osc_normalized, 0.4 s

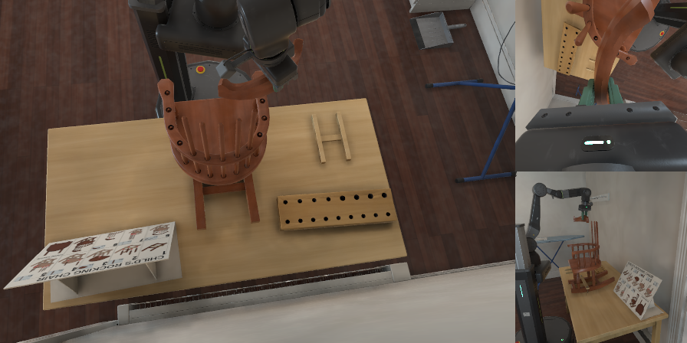R 261 -460 627, 16 14 -98, -67 74 0, 23. Base. Camera 231 -891 1303, 3 32 -95, 99 12 7

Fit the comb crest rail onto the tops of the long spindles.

[-0.315, -0.351, 0.158, -0.004, 0.001, -0.442, 1.00, 0.000, 0.000, 0.000]
